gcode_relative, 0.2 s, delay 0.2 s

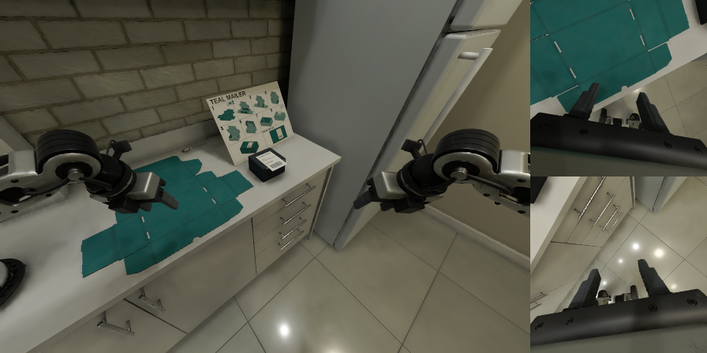R 405 -264 983, 34 10 -93, 0 -99 -11, 60. L 405 259 982, 34 -10 -94, 0 -99 10, 60. Base. Head 0 41. Camera 125 -1 1324, 75 0 -66, 0 -100 0

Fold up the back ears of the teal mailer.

T1 G91 G1 X0.0 Y0.6 Z0.2
T2 G91 G1 X-0.4 Y0.4 Z0.1
M100 (base) 9.8 0.1 4.1
